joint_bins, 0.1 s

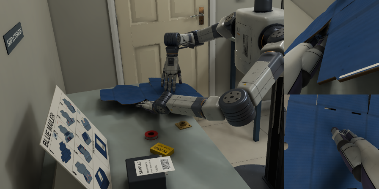R joints 44 60 -46 127 76 -92 -6, 387 -243 860, -19 -37 -91, 41 81 -42, 29, tips 55 104 74, 26 143 96, 4 153 102, -18 145 97, -40 122 85. L joints 61 36 -84 90 93 -27 -42, 562 7 772, 21 -28 -94, -20 93 -32, 30, tips 55 -104 75, 27 -144 96, 5 -153 102, -17 -145 97, -40 -123 86. Torso joints 628. Base. Camera 688 1268 1440, -7 -92 -39, -99 11 -9

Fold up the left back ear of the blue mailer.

127 124 125 124 123 130 127 78 128 128 128 128 128 128 128 128 128 128 128 128 128 128 128 128 128 128 128 128 128 128 79 128 128 128 128 128 128 128 128 128 128 128 128 128 128 128 128 128 128 128
